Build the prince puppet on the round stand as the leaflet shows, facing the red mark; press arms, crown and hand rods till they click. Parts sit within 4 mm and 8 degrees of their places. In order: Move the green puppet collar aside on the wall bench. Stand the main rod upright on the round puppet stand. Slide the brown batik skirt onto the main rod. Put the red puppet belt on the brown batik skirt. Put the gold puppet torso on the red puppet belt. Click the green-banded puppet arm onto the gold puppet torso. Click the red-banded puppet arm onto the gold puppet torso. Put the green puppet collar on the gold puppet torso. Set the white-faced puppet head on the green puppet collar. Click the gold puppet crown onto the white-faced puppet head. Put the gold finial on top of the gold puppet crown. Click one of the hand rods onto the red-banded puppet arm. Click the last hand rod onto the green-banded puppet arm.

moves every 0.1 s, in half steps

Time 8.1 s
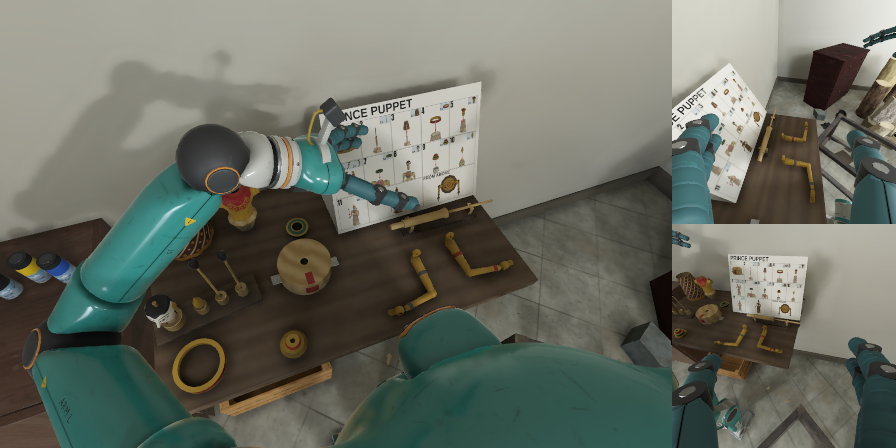C556 R649585301450554567581501559126t500425646i512574647m488574647e668615221 L517584334582541540544499410126t500575645i512426647m488426647e422606275

R466516534495500504500t500512500i500488500m500488500 L480530517491496513500t500488500i500512500m500512500
R447524554492498507500 L467548528485492519500t500488500i500512500m500512500
R436532566489498508500t500510499i500490499m500490499 L459560535481490524500t500490500i500511500m500511500
R428536573488498510500t500507500i500489500m500489500 L454568541480490526500t500493500i500511500m500511500
R427536575488498510500t500506500i500489500m500489500 L450574544479488527500t500494500i500511500m500511500
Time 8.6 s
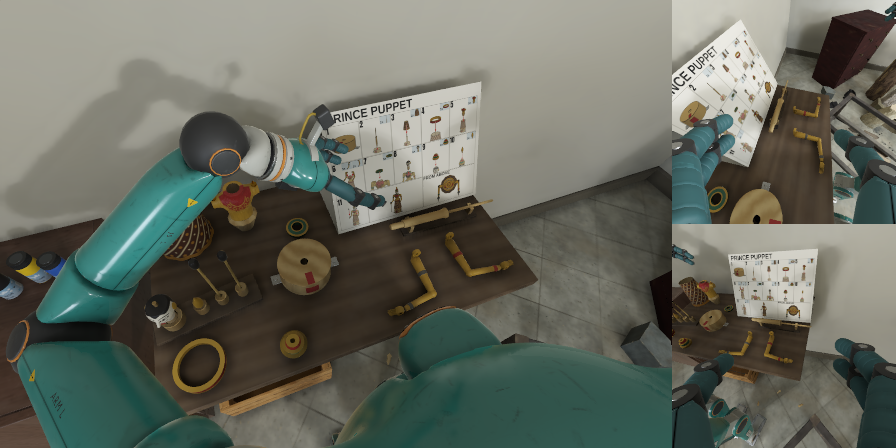C556 R635592316445556562579511560101t500440646i512558647m488558647e672615230 L508598342570560538551495414102t500560646i512442647m488442647e420601275

R427536572487496507500t500505500i500488500m500488500 L450576544479488527500t500495500i500511500m500511500
R425536571486496506500t500506500i500489500m500489500e527472566 L449576546481490528500t500494500i500511499m500511499
R423538570484494505500t500507500i500489500m500489500e527462575 L449576546481490528500t500493500i500510496m500510496
R421540570483490502500t500508500i500495500m500495500 L450578544479488527500t500492499i500505499m500505499
R419542564484488496500t500509500i500495500m500495500 L453578543479488527500t500491499i500504497m500504497
